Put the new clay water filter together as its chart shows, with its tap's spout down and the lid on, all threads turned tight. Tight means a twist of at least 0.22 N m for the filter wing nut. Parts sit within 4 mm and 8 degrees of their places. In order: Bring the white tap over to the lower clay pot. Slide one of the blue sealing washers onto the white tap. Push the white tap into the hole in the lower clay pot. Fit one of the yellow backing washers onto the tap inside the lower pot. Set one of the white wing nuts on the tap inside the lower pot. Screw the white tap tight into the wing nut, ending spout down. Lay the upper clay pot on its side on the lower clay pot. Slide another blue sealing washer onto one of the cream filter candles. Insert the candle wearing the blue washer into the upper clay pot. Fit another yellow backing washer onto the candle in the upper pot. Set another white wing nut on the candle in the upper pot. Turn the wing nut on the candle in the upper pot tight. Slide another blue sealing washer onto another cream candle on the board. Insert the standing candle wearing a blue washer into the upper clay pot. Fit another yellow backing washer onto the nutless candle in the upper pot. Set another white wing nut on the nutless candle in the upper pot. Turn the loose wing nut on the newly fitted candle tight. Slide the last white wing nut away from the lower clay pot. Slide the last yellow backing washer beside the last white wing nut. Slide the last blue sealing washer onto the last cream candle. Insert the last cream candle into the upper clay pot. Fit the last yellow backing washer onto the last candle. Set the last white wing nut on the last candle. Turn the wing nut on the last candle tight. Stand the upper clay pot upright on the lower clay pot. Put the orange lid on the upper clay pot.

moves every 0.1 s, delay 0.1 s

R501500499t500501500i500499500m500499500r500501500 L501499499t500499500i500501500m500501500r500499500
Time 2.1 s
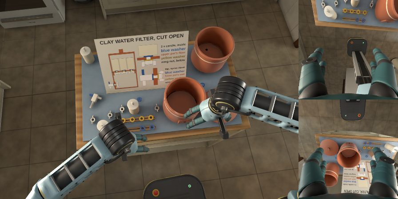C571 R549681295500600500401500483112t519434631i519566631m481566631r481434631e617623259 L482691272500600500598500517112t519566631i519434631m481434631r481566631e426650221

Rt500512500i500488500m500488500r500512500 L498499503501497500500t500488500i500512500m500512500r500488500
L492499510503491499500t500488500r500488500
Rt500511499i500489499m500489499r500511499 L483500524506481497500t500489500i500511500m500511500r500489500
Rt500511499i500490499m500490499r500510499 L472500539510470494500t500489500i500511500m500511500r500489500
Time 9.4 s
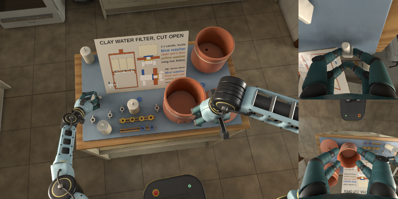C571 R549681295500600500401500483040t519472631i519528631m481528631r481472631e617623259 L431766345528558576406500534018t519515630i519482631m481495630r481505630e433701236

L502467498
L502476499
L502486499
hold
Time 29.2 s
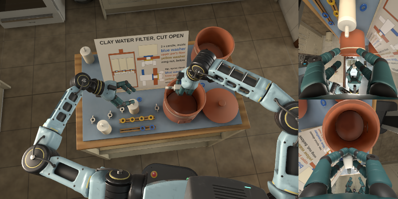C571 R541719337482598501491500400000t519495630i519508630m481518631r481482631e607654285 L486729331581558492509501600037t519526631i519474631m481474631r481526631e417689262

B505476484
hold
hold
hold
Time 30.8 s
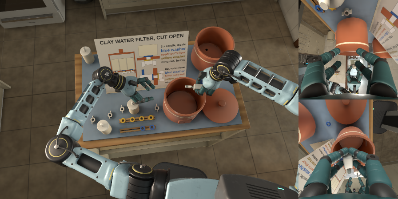C571 R557718337483598502486500401000t519495630i519508630m481518631r481482631e621654282 L501730334581558488514501599037t519526631i519474631m481474631r481526631e431689269

R534505489496497507500 L518475519504485484500t500501500i500501500m500501500r500499500
R549507485495496509500 L527465528505479478500t500495499i500509498m500509498r500491498
R562509482495496510500 L533457536505472472500t500501500i500501500m500501500r500499500
R569511480496497509500 L538453539504468470500t500494499i500509498m500509498r500491498
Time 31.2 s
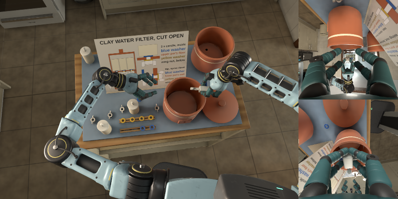C571 R565720334477597499489496401000t519495630i519508630m481518631r481482631e631656280 L506724340589546501501496600030t519524630i519478631m481478631r481522631e431688268

R572512479498498507500 L543456539501465469500t500500501i500497501m500497501r500503501
R573511478499499505500 L549463535498464470500i500497501
R573511477501500503500 L557475529493462472500
R573511475501501500500e545507457 L566484522489462474500
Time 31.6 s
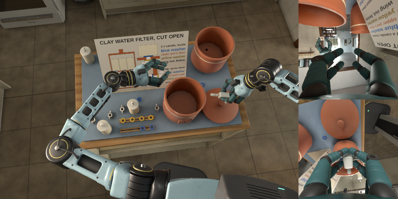C571 R586723328468595496492493401000t519495630i519508630m481518631r481482631e651660271 L519709353593516534466500594025t519521631i519480631m481481631r481520631e431691268

R572511473502501498500e540506455 L574490517485462477500
R571510471502502496500e535505453 L579494514481462480500e546530554
R569509469502502494500 L579499512476464486500
R568508467502503492500 L578507508470466492500
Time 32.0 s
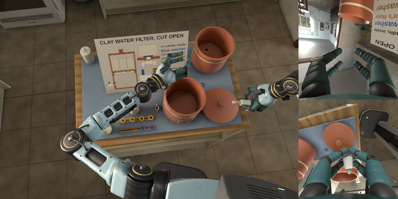C571 R609727320468595499491495401000t519495630i519508630m481518631r481482631e665663256 L541704362573500568434525571028t519522631i519478631m481478631r481522631e440702278

R563506466502503490500 L572519500466470499500
R558505467501502490500 L565532492463473504500
R544503473501502491500 L556545485462477510500
R531501480500501493500 L549555481462480515500
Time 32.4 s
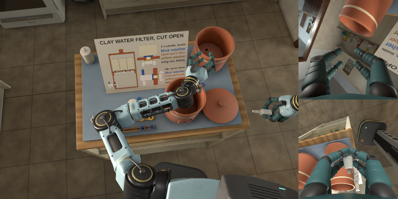C571 R630729310477597502488499401000t519495630i519508630m481518631r481482631e674666239 L563710365546523586418548531028t519522631i519478631m481478631r481522631e465711296

R516500489 L545561479462483521500
R507500495 L542563479463487525500
L539563481466491528500
R500499499 L533561484469494529500
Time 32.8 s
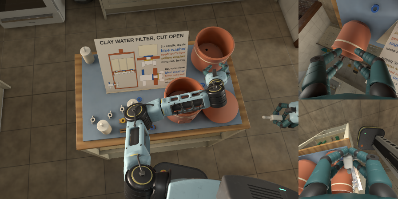C571 R638730305482598503487500401000t519495630i519508630m481518631r481482631e676668233 L578729360521563575407536495028t519522631i519478631m481478631r481522631e494712302

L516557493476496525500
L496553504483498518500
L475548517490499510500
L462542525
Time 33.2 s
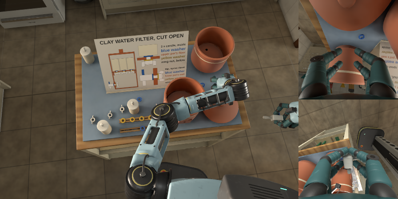C571 R639730305483598502487500401000t519495630i519508630m481518631r481482631e676668233 L585749357495585553401504483028t519522631i519478631m481478631r481522631e516708300

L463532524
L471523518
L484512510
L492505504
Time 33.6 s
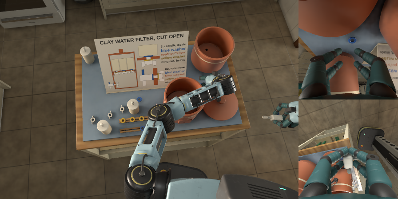C571 R638730305483598502487500401000t519495630i519508630m481518631r481482631e676668233 L574761364491587549401500483028t519522631i519478631m481478631r481522631e512711300

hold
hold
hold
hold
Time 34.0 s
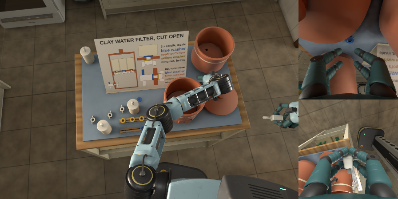C571 R639730305483598502487500401000t519495630i519508630m481518631r481482631e676668233 L573763365491587549401500483028t519522631i519478631m481478631r481522631e511712300

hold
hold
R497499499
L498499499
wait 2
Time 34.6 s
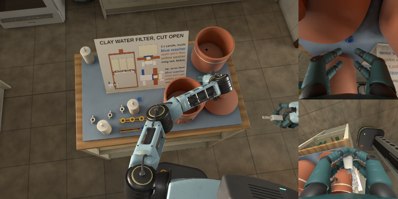C571 R638730305483598502487500401000t519495630i519508630m481518631r481482631e676668233 L573763365491587549401500483028t519522631i519478631m481478631r481522631e510712300

hold
hold
L499504499
L498509499
L497517500
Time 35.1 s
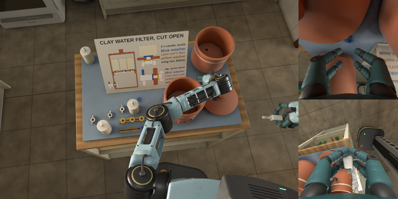C571 R638730305483598502487500401000t519495630i519508630m481518631r481482631e676668233 L572763365491587549401500483028t519522631i519478631m481478631r481522631e510712300

L497521500
L497521500
L497517500
L497511499
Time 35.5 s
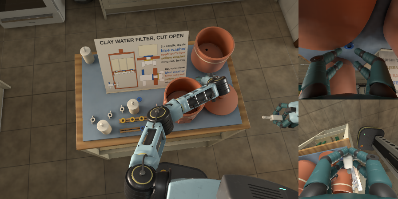C571 R638730305483598502487500401000t519495630i519508630m481518631r481482631e676668233 L572769366491586549401500483027t519522631i519479631m481478631r481522631e511713299

hold
hold
Li500497501
hold
Li500496502
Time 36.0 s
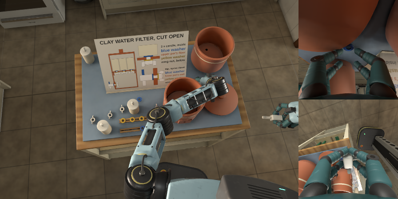C571 R638730305483598502487500401000t519495630i519508630m481518631r481482631e676668233 L572771366492586550402501483025t519522631i519480630m481478631r481522631e511714299

Li500495502
Re501508501
Re502518501 Li500494502
Re502523502
Re502523501 Li500494502
Re501523502 Le502500499
